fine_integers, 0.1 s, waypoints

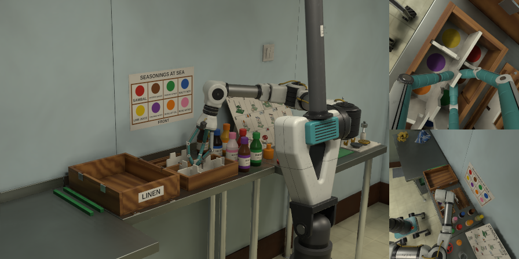R 569 19 894, 11 23 -97, 98 10 14, 10, tips 0 -6 199, 11 8 200, -13 7 199. Base. Camera -880 1228 1555, 74 -61 -27, -64 -77 1
56879,1902,89364,-20240,-22832,-3786,1022,0,-642,19912,1078,849,20014,-1276,663,19949,0,0,0

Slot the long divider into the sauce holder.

56871,1894,88795,-20249,-22844,-3899,689,0,530,19482,1026,-46,19890,-1267,-85,19769,2,27,1
